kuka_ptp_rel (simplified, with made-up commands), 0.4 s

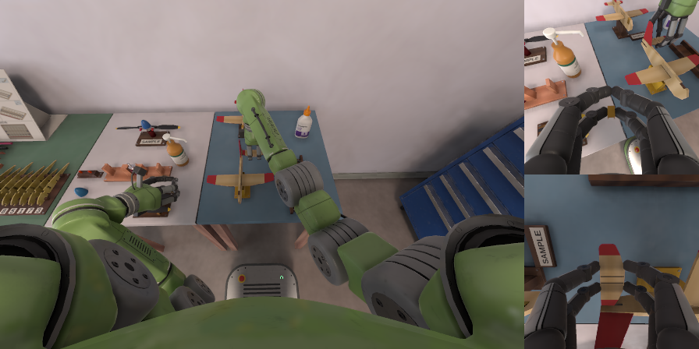R joints -23 31 45 27 46 -129 -113, 600 22 96, 0 -1 -100, -100 -3 0, 30, tips 18 -23 146, 18 24 146, -18 24 146, -18 -24 146. L joints 49 -24 29 135 104 -143 106, 392 290 191, 69 -26 -67, -35 -94 0, 0, tips 18 6 146, 18 -7 146, -18 -12 147, -18 11 147. Torso joints 743. Base. Camera 102 -1 714, 53 -1 -85, -2 -100 0

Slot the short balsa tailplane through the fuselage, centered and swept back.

R: PTP_REL {A1 -0.25, A2 0.24, A3 -0.17, A4 -0.14, A5 -0.07, A6 0.12, A7 0.17}
R: GRIP(15.3)
L: GRIP(0.3)
